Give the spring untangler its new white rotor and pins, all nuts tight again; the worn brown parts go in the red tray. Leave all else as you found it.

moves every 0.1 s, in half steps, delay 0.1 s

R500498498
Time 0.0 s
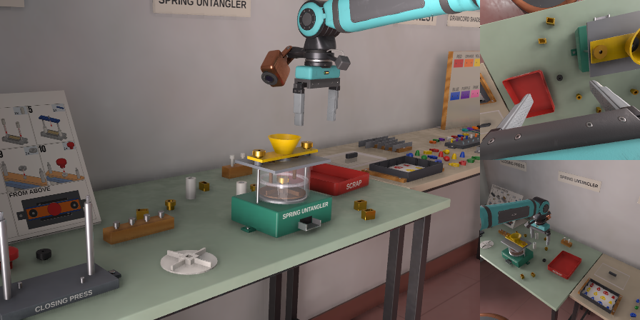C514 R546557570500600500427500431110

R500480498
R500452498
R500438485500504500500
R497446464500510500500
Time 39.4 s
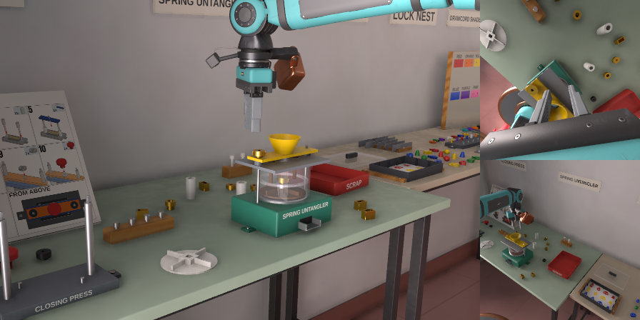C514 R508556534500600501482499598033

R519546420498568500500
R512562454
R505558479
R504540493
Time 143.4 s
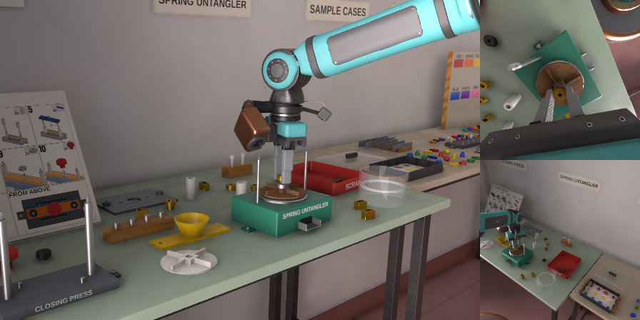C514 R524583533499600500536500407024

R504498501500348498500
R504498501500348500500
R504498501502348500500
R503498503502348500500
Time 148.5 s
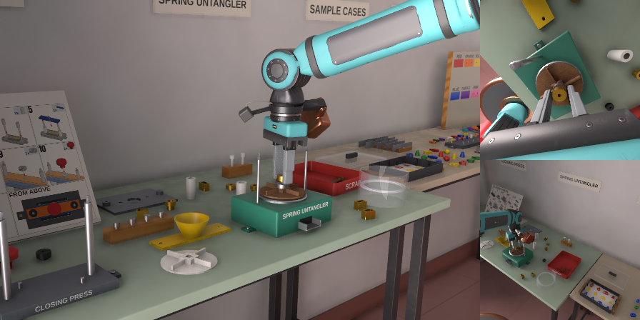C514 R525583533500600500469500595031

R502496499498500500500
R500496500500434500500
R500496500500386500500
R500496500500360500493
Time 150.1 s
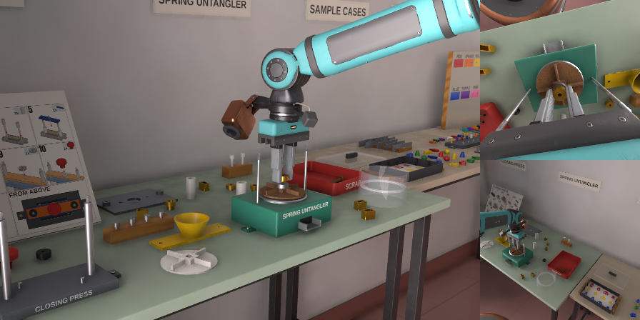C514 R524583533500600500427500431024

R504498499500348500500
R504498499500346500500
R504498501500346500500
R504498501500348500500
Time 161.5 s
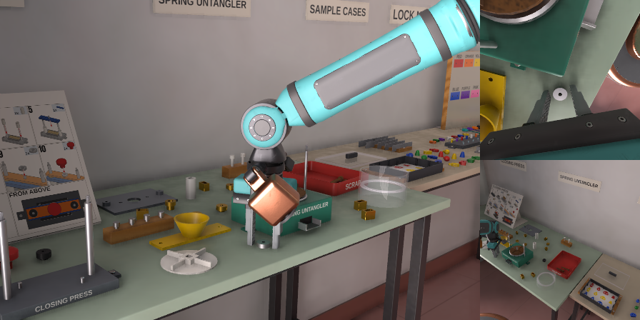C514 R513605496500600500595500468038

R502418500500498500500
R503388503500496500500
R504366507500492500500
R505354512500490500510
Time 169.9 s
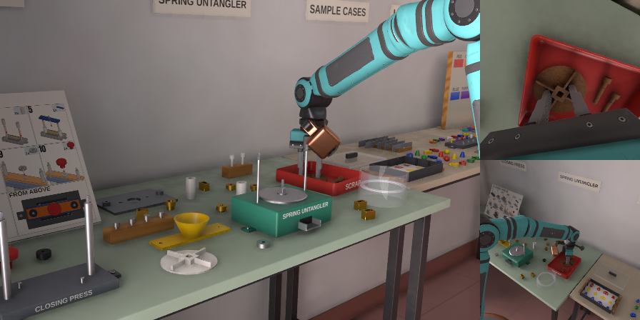C514 R550603617500600500597500474035

hold
hold
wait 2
R500476498
R499452496
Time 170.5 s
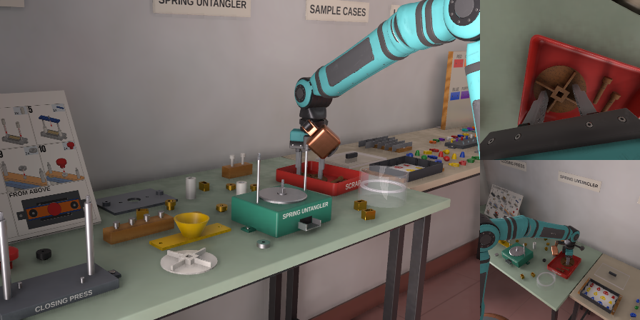C514 R550603617500600500597500474048

R496414491500498500500
R492384482500496500500
R484366465500494500500
R475362446500492500500
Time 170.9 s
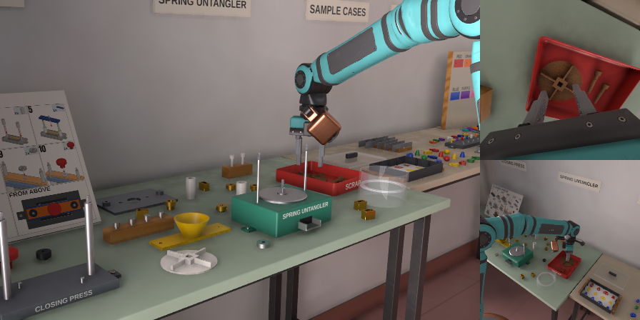C514 R550594617500600500597500475048

R462372422500492500500
R454386406500490500500
R446404389500490500500
R443418378500490500500
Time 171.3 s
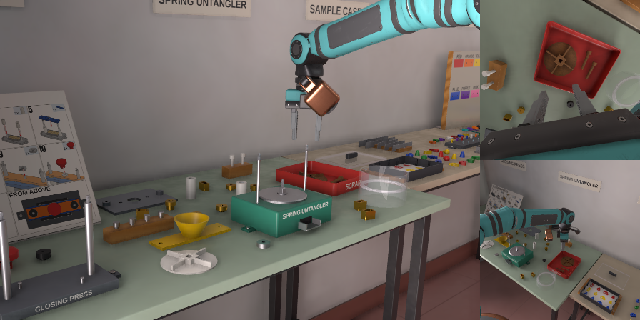C514 R544573605500600500598500479048

R436434370500488500500
R435444366500488500500
R435456361500488500500
R433466359500488500500
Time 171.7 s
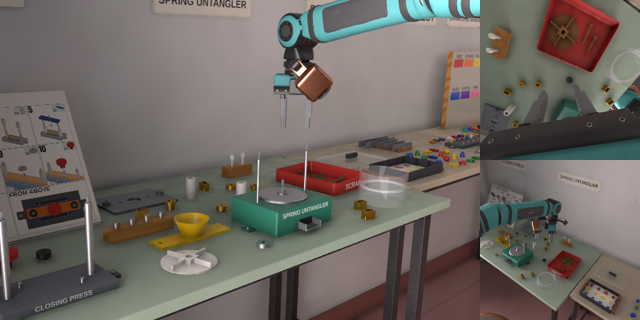C514 R535563587500600500599500485048

R431472358500486502500
R432478356500486502500
R432484356498486501500
R432490356498486501500
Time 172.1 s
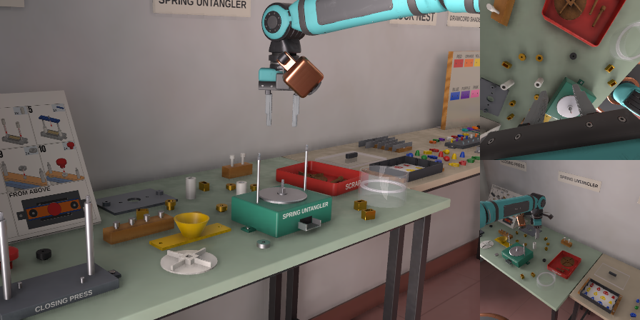C514 R525559566500600501600500492048

R430494356498486501500
R430496356500486502500
R430500356500486500500
R432504356500486500500
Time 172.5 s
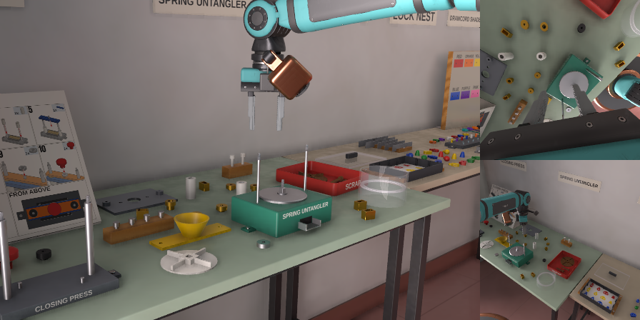C514 R514558545500600500600500499048

R432508356498486501500
R432510356498486501500
R431514358498486501500
R431520358498486501500
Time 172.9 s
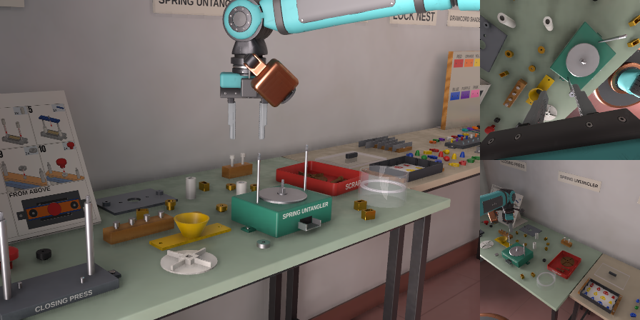C514 R504559523500600500600500506048

R431528360500486502500
R433534361500488502500
R434544363500488502500
R435556366498488500500
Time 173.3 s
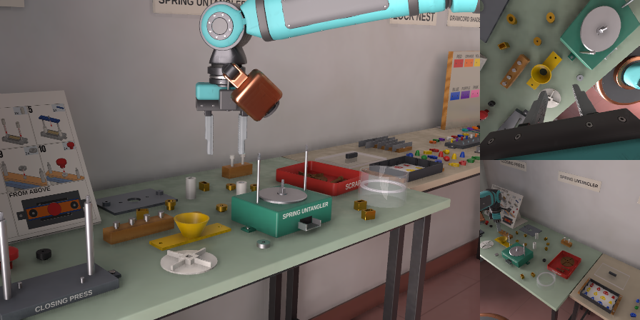C514 R493563503500600501599500512048

R439572375498488500500
R443586384498490500500
R453606401498492501500
R462616422498492501500
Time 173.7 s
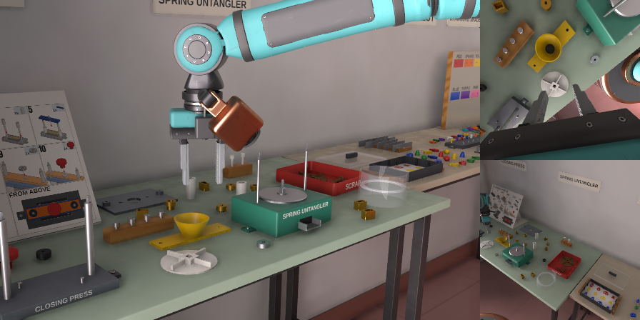C514 R484574484501600501598499518048

R477612446
R487594470
R496562484
R500532494500498502500
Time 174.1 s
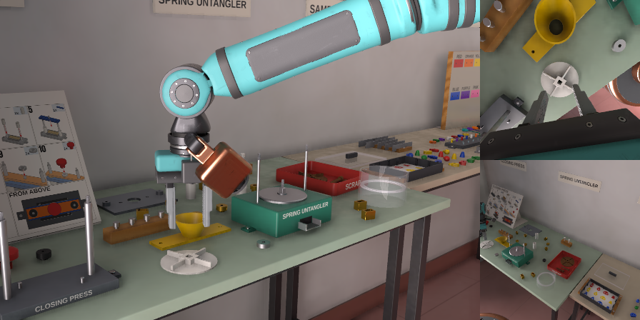C514 R480589476500600500598500521048

hold
hold
hold
hold
hold
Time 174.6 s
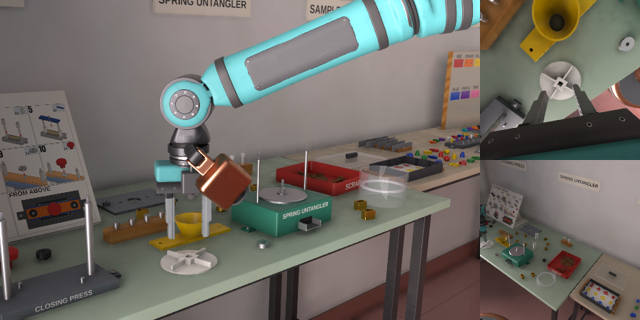C514 R479593475500600500598500522048

hold
R504498501
R503498503
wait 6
R502522499
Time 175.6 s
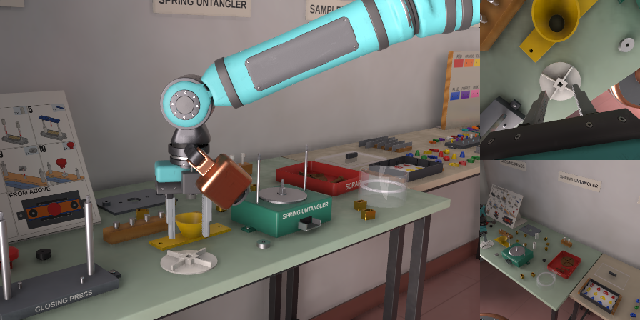C514 R479593476500600500598500522048

R502546499
R502564499
R502562499
R504544499
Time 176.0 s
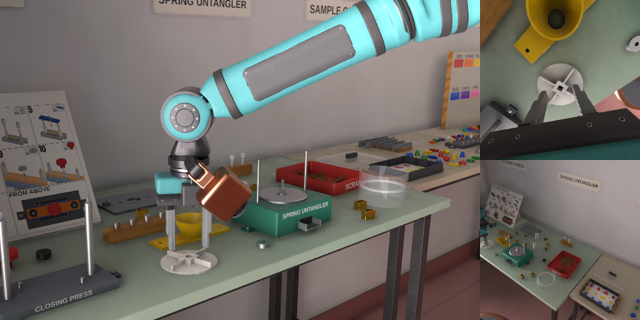C514 R479600476500600500598500522048

R504524499
R504508501500500500500
hold
R502498500
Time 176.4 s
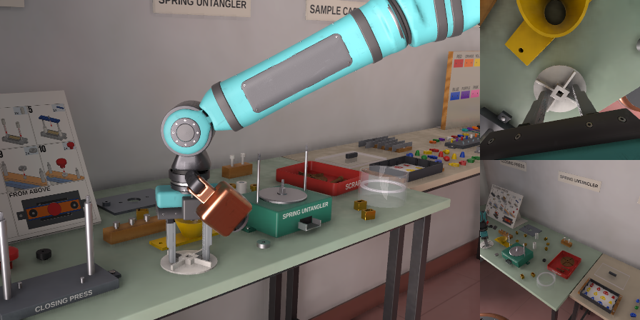C514 R480604476500600500598500522048

hold
R502496499500500500480
hold
hold
hold
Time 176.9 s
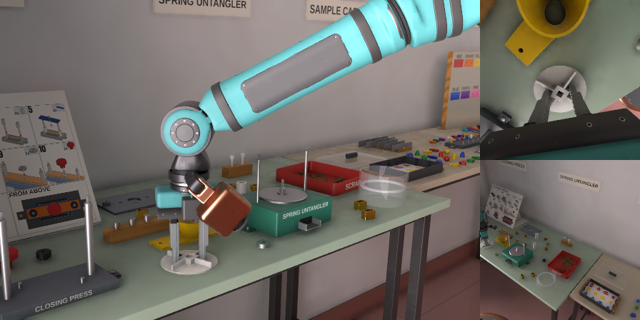C514 R480604476500600500598500522035

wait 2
R502476500500500500490
R502450500
R502414500
R502386500
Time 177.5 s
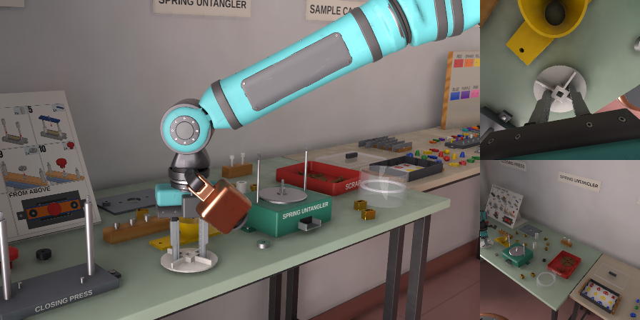C514 R480602476500600500598500522035

R508366508
R516354519
R532354537
R547362558
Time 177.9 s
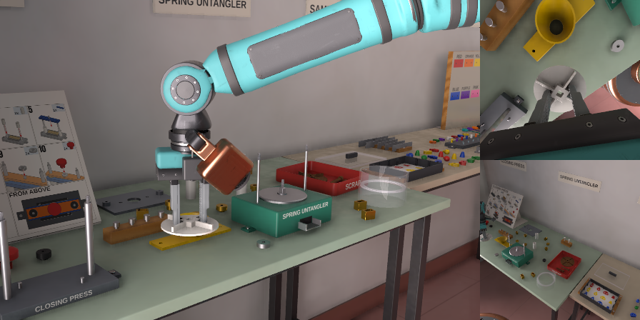C514 R480584476500600500598500522035

R564380579
R577400594
R588420607
R592438615
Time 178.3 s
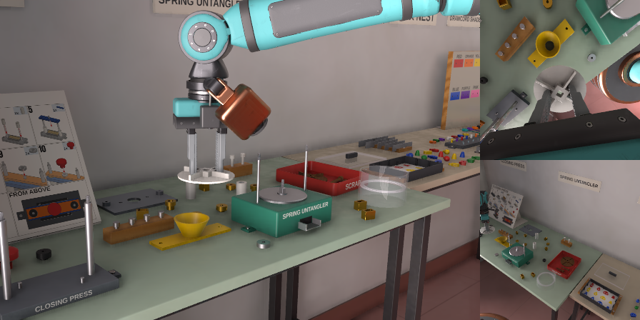C514 R486567484500600500598500522035

R597452620
R600464623
R602472625
R601480627502502500500
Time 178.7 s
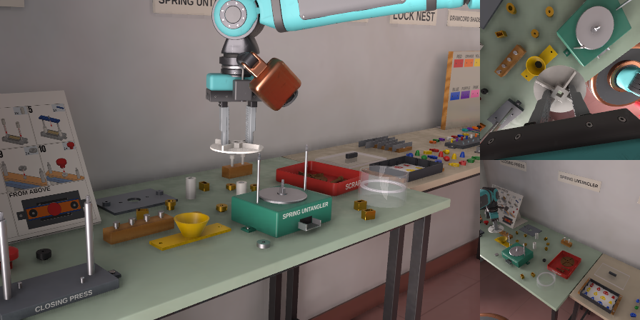C514 R502557504500600499598500522035

R599488622502510500500
R592498615502518499500
R578526597502524499500
R561560576500528498500
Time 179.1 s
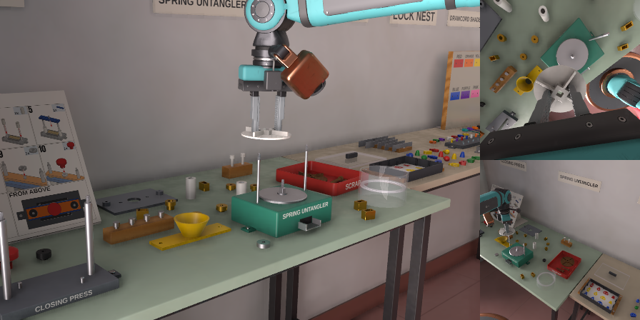C514 R516555522499600499598501519035

R542598552500532498500
R527622532500534498500
R516620517502528500500
R511600507502522500500
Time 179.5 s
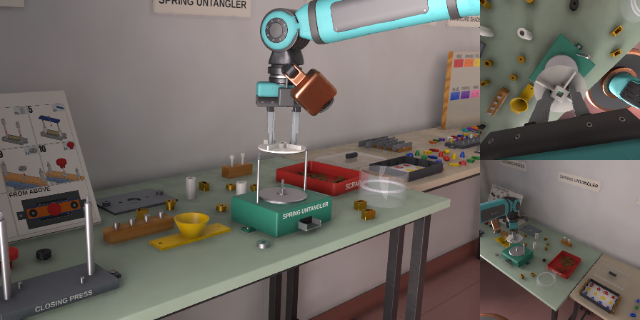C514 R524566532500600499600500503035

R505566503
R504534501
hold
hold
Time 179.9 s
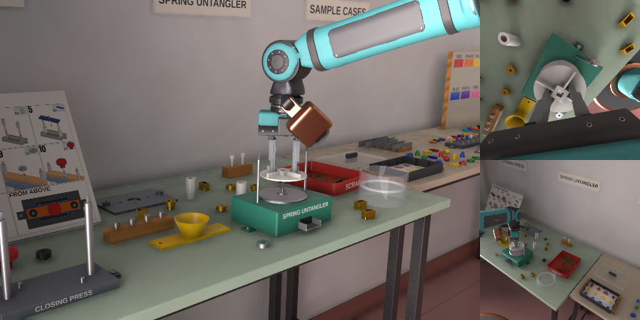C514 R525579533500600500600500494035

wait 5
R500500498
R500504498
R500510498
R500512500
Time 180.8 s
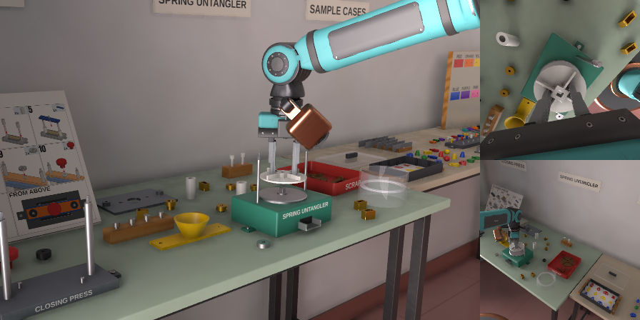C514 R525580533500600500600500494035

R500514500
R502514500
R502514499
R502514499
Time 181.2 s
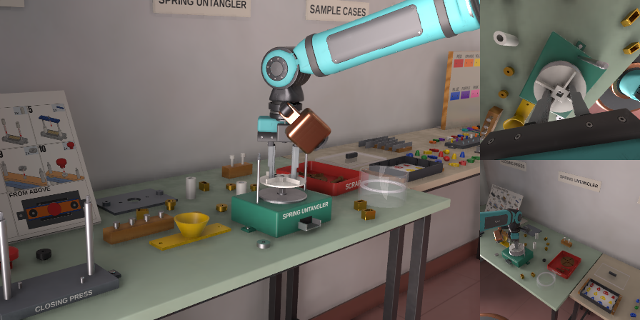C514 R524582533500600500600500494035

R500514498
R500514498
R500514500
R502514500
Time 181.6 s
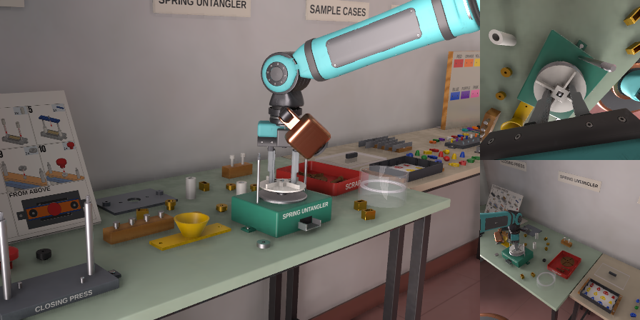C514 R524585533500600500600500494035

R502514500
R502516499
R502512499
hold
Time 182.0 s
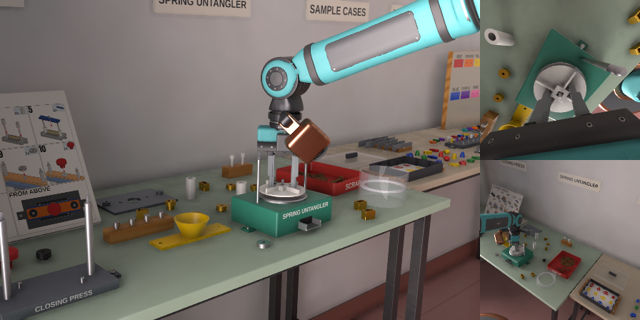C514 R524587533500600500600500494035

hold
hold
R500500498500500500513
hold
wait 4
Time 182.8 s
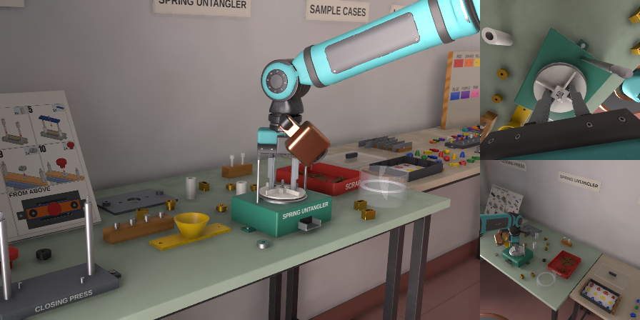C514 R524588533500600500600500494035

hold
R502498500
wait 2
R502460500
R500420498
R500376492500504500500
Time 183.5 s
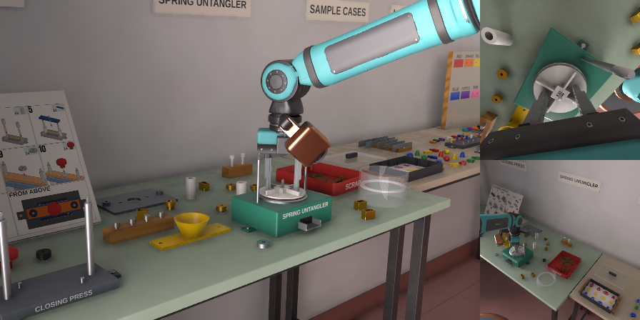C514 R524588533500600500600500494048

R498358477500508500500
R488368449500512500500
R479394420500514500490
R467432388500516500500
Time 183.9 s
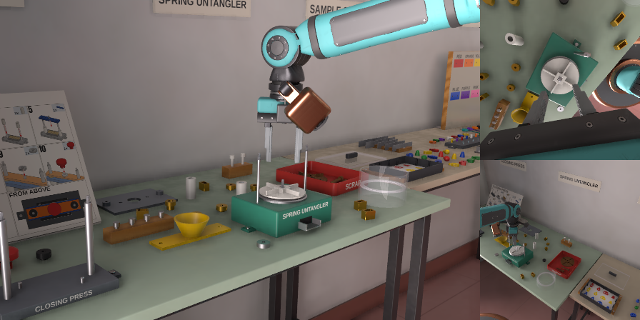C514 R524569531500600500600500491048

R462464366500516500500
R459496361500516500500
R464524369498516500500
R470564393498518501500
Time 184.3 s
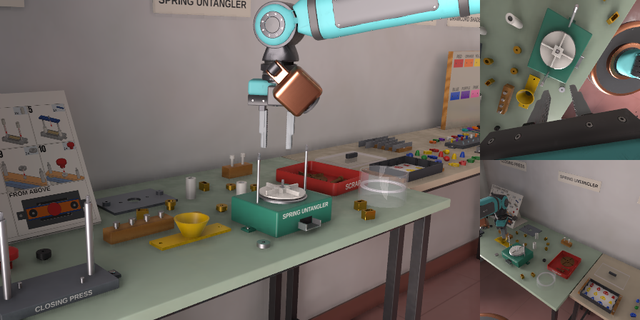C514 R518561513500600501598500482038

R478604418498518501500
R485634445498516501500
R491648463498516501500
R497634479
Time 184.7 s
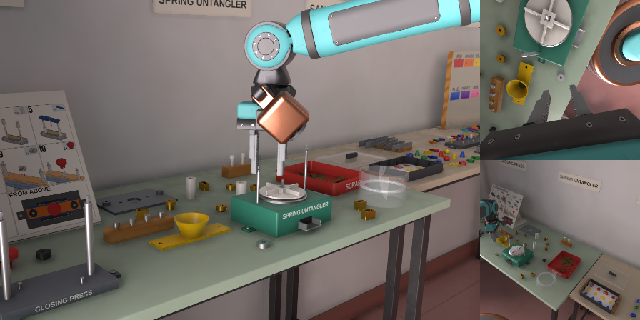C514 R514573499500600500596500474038

R501610488500508500500
R503570495
R502538499500502500500
hold
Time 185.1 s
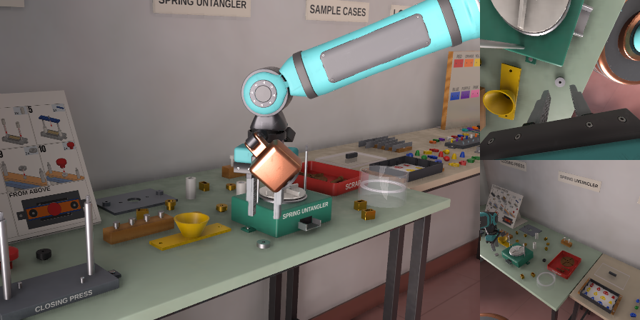C514 R513592497500600500595500469038

hold
hold
R502498499
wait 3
R502498499
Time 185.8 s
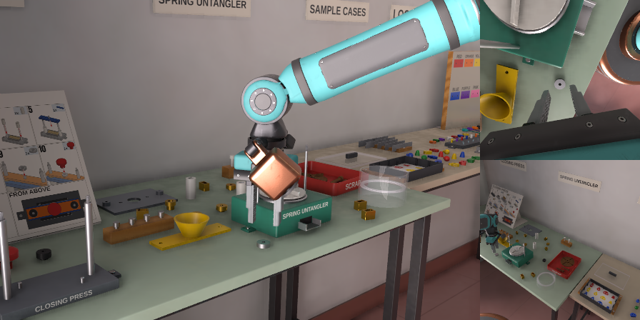C514 R513594496500600500595500468038

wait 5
R500524498
R500548498
R500566498
R500562500
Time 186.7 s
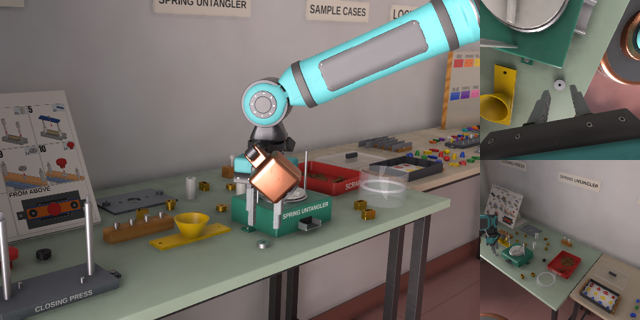C514 R513595496500600500595500468038

R502544500
hold
hold
hold
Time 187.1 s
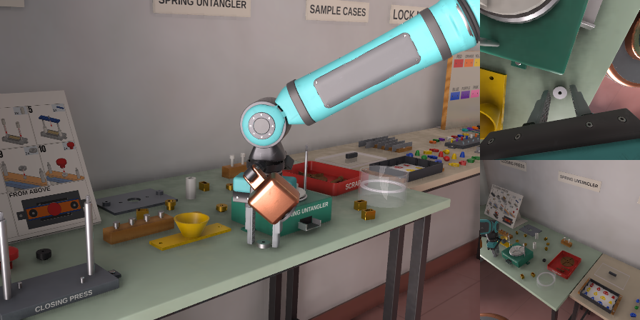C514 R513605496500600500595499468038

hold
R502498499500500500481
hold
hold
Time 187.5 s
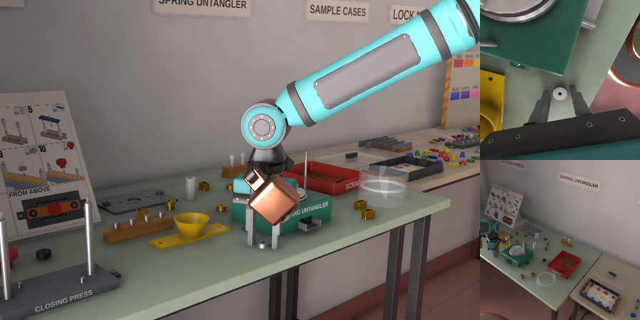C514 R513605496500600500595500468026

hold
hold
R502498500500500502493
R502498500500500502504
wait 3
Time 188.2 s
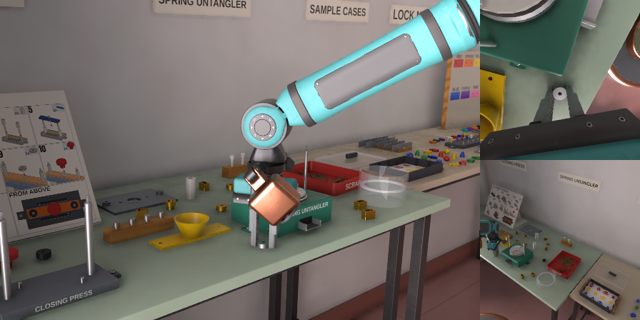C514 R513605496500600500595500468024

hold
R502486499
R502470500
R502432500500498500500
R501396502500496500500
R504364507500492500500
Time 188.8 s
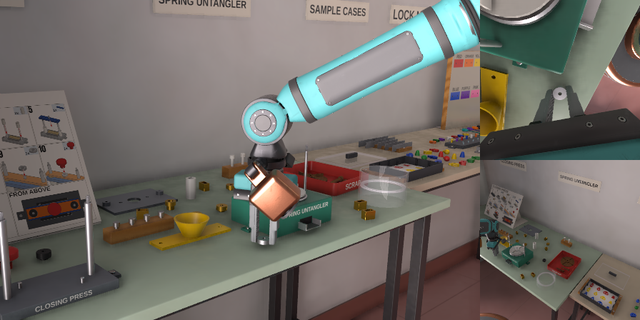C514 R513602496500600500595500468024

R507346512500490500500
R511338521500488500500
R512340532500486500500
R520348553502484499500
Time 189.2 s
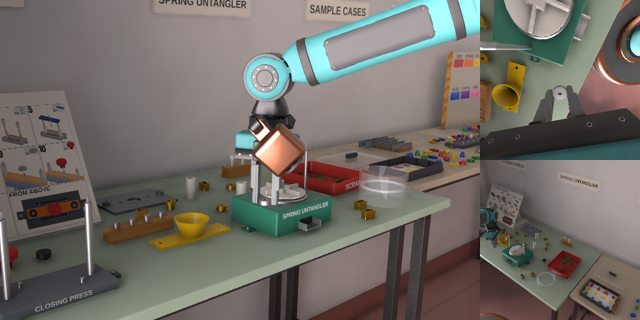C514 R514584497500600499596500472025

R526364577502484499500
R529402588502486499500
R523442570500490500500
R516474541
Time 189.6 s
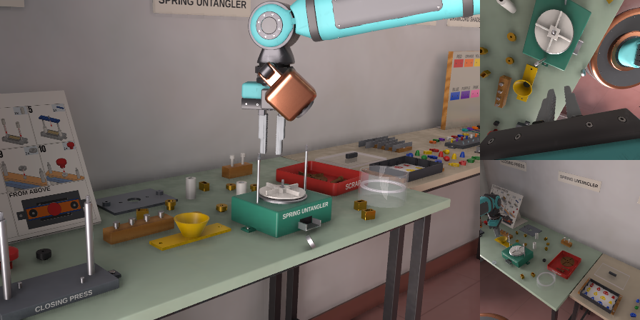C514 R517560507500600500598500481018

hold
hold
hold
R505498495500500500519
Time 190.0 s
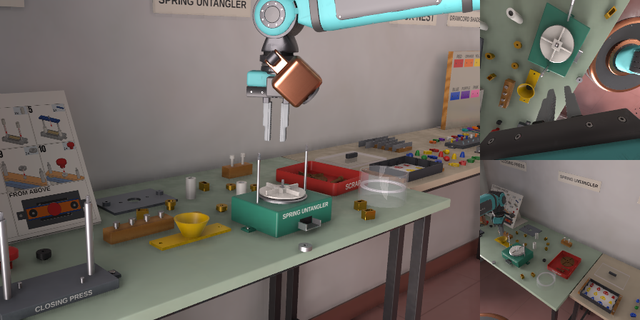C514 R518557512500600499599500483018

R520502478500494500500
R538508456500488500500
R559532433500476500500
R568558419500464500500
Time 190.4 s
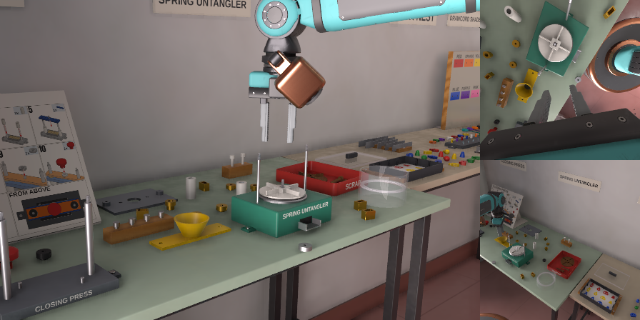C514 R520558510500600500599500485037

R568594422500454500500
R556618434500448500500
R542638451500448500500
R529644466500452500500
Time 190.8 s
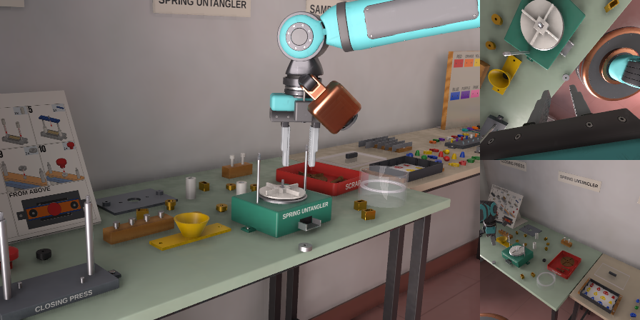C514 R530569499500600500600500506037

R518630480500460500500
R511604488500472500500
R506566493
R505534497500492500500
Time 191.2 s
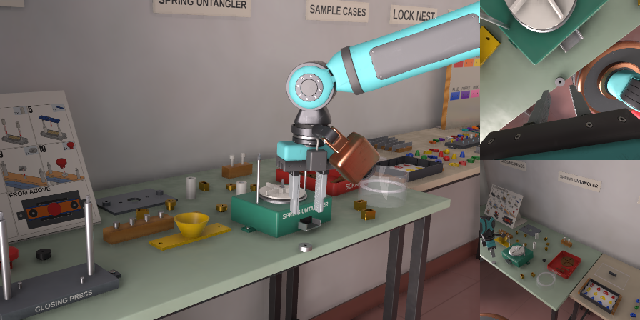C514 R533589495500600500596500528037

hold
hold
hold
hold
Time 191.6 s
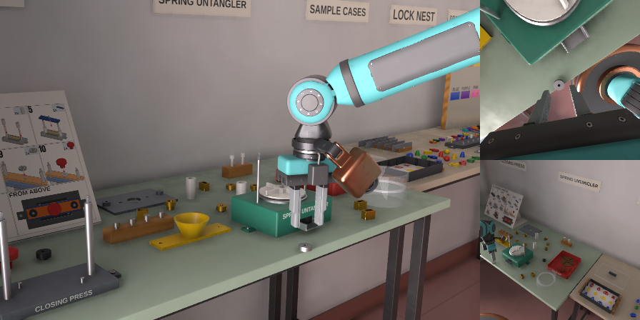C514 R533594494500600500595500531037

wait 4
R499526496
R498550491
R496568491
R498564493
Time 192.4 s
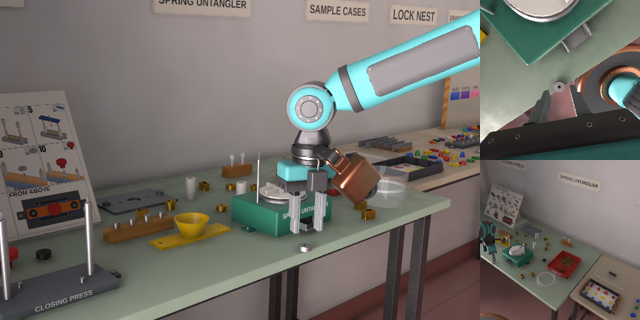C514 R533596494500600500595500531037

R501544496
hold
R502508499
hold
